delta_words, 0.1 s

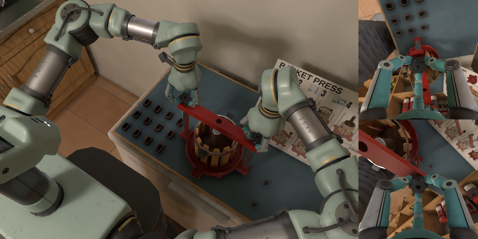R 202 722 378, 0 100 0, 87 0 -50, 26, tips 0 -21 146, 19 10 146, -18 11 146. L -1 721 522, 0 100 0, 28 0 96, 27, tips 0 21 146, 18 -11 146, -19 -10 146. Base. Camera 990, -2 85 52, 100 3 0

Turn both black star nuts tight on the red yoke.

R right 0 cw 41 close 15t500519490i474486484m524485484 L left 1 up 1 cw 42 close 15t500481491i477516485m525513485 B500500500
